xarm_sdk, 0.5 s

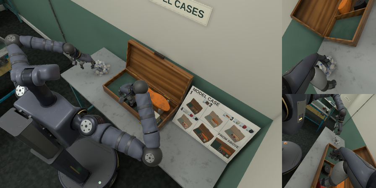R 311 -278 271, 0 0 -100, 34 94 0, 76, tips 15 1 125, 21 92 126, 4 93 126, -12 93 122, -27 92 108. L 484 179 151, -1 22 -98, -74 66 15, 50, tips 15 -14 124, 24 -79 125, 6 -80 125, -10 -40 66, -22 -39 59. Base. Camera -160 -626 1122, 52 28 -81, 48 -88 0
right.set_servo_cartesian([310.8, -278.4, 270.6, 180.0, -0.2, 160.1])
right.set_gripper_position(675)
right.move_thumb(15.2, 1.3, 124.6)
right.move_index(20.9, 92.4, 125.5)
right.move_middle(4.4, 92.6, 125.6)
right.move_ring(-12.4, 93.4, 121.9)
right.move_little(-27.1, 92.3, 108.1)
left.set_servo_cartesian([484.2, 179.1, 151.1, 171.0, 8.8, -133.2])
left.set_gripper_position(445)
left.move_thumb(14.6, -14.3, 124.3)
left.move_index(23.9, -79.3, 125.4)
left.move_middle(6.2, -79.8, 125.3)
left.move_ring(-9.9, -40.2, 66.1)
left.move_little(-21.5, -39.3, 59.4)
base.move(0.0, 0.0, 0.0)

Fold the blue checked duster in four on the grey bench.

right.set_servo_cartesian([309.4, -280.3, 270.5, 179.9, -0.2, 160.1])
right.move_thumb(15.4, 0.9, 124.9)
right.move_index(21.0, 92.3, 125.5)
right.move_middle(4.4, 92.4, 125.6)
right.move_ring(-12.5, 93.2, 121.9)
right.move_little(-27.5, 94.0, 108.2)
left.set_servo_cartesian([484.4, 177.5, 150.7, 171.0, 8.9, -133.2])
left.set_gripper_position(446)
left.move_thumb(14.6, -13.4, 124.2)
left.move_index(23.9, -79.8, 125.4)
left.move_ring(-10.2, -40.3, 66.6)
left.move_little(-21.3, -39.4, 59.3)
base.move(0.0, 0.0, 4.3)
